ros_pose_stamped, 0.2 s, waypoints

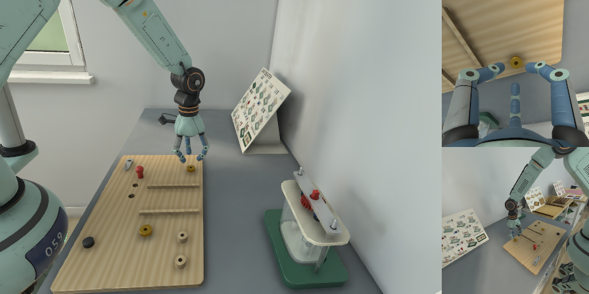R 411 258 78, 1 1 -100, 74 67 1, 42, tips 0 -29 147, 25 14 146, -25 14 147. Base. Camera 439 -411 492, 9 86 -49, 100 -8 4
pose: {position: {x: 0.4112, y: 0.2575, z: 0.0780}, orientation: {x: 0.407, y: 0.913, z: 0.004, w: 0.002}}
gripper: {position: 0.0420}
thumb: {thumb_x: 0.0000, thumb_y: -0.0292, thumb_z: 0.1469}
index: {index_x: 0.0249, index_y: 0.0144, index_z: 0.1464}
middle: {middle_x: -0.0251, middle_y: 0.0145, middle_z: 0.1466}
base: {forward: 0.0000, left: 0.0000, turn_left: 0.000}

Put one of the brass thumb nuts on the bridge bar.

pose: {position: {x: 0.4113, y: 0.2580, z: 0.0741}, orientation: {x: 0.408, y: 0.913, z: 0.004, w: 0.002}}
gripper: {position: 0.0425}
thumb: {thumb_x: 0.0000, thumb_y: -0.0294, thumb_z: 0.1469}
index: {index_x: 0.0253, index_y: 0.0145, index_z: 0.1465}
middle: {middle_x: -0.0255, middle_y: 0.0146, middle_z: 0.1468}
base: {forward: 0.0001, left: 0.0000, turn_left: 0.000}
